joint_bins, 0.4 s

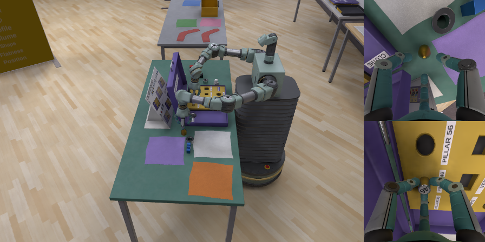R joints 99 8 -104 77 -108 93 70, 553 11 51, 5 2 -100, -86 51 -3, 24, tips 0 -20 147, 18 11 147, -17 10 147. L joints 99 41 -97 60 -120 112 71, 611 377 91, 0 0 -100, 1 100 0, 58, tips 0 37 147, 32 -19 147, -32 -19 147. Torso joints 254. Base. Camera 485 1786 1354, 7 -75 -66, -100 -7 -4

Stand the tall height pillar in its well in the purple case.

128 128 128 128 128 128 128 71 128 123 128 133 131 128 123 131 128 128 128 128 128 128 128 128 104 128 128 128 128 128 128 128 128 128 128 128 128 128
